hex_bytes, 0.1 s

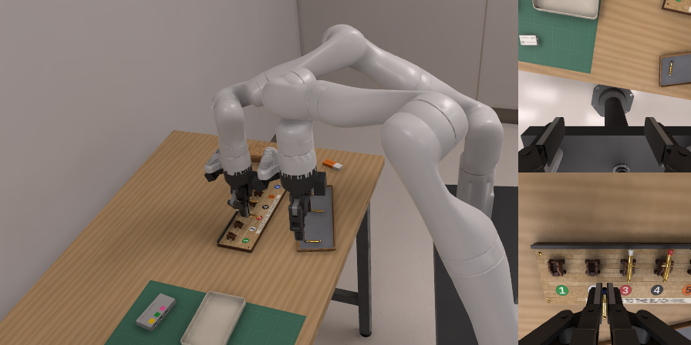R -161 1024 1270, 1 100 0, 38 -1 93, 5. L -6 840 981, 0 100 0, 20 0 98, 85. Camera 1093, -7 58 81, 99 12 0

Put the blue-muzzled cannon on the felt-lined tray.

6FF868801800800800FFF800800800800800800000
